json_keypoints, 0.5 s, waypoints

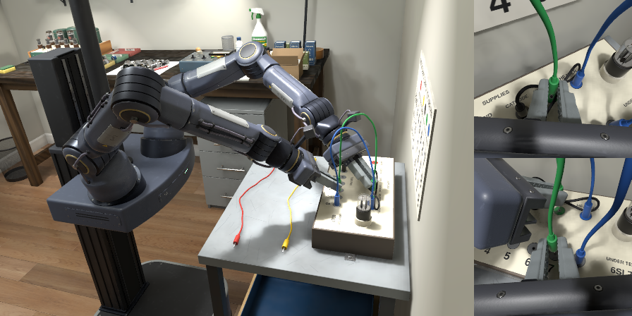R 672 -75 940, 76 27 -59, 34 -94 0, 11. L 754 -51 943, 66 -46 -60, -57 -82 0, 11. Base. Camera 763 -962 1492, -32 82 -47, 94 32 -9
{"right": {"points": [580.9, -107.7, 1010.9, 666.7, -60.2, 940.0, 677.3, -89.5, 940.1]}, "left": {"points": [674.9, 3.8, 1015.0, 745.2, -63.5, 943.0, 762.7, -38.0, 943.0]}, "base": [0.0, 0.0, 0.000]}

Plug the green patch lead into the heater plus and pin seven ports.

{"right": {"points": [580.8, -108.3, 996.7, 668.4, -65.9, 925.7, 675.3, -84.7, 925.8]}, "left": {"points": [673.9, 4.0, 998.8, 747.3, -58.8, 926.9, 758.7, -42.3, 926.9]}}
